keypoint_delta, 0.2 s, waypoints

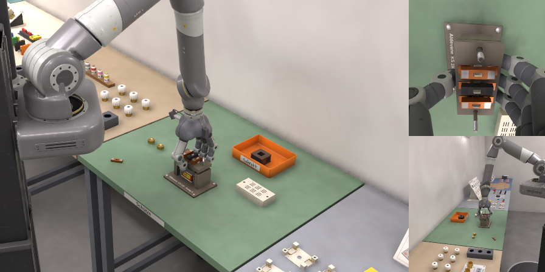R 6 1047 1559, 2 100 2, 73 -3 68, 46, tips 0 -37 176, 30 33 178, 0 33 178, -30 33 178. Base. Camera 1123, 2 52 85, 100 -4 0

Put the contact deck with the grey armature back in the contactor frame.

R500504500511500511489501490t500518495i500490498m500489498r500492498
